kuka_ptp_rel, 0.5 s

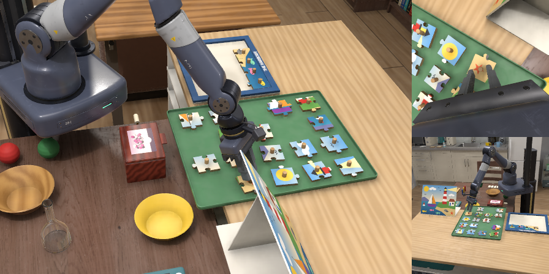R joints -28 58 82 -9 17 -164, 567 256 48, 35 13 -93, 34 -94 -1, 30. Torso joints 584. Base. Camera 1191 -486 1011, -55 51 -66, 66 75 3

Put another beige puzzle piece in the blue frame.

PTP_REL {A1 0.01, A2 2.51, A3 -1.74, A4 -0.39, A5 -0.77, A6 0.40}
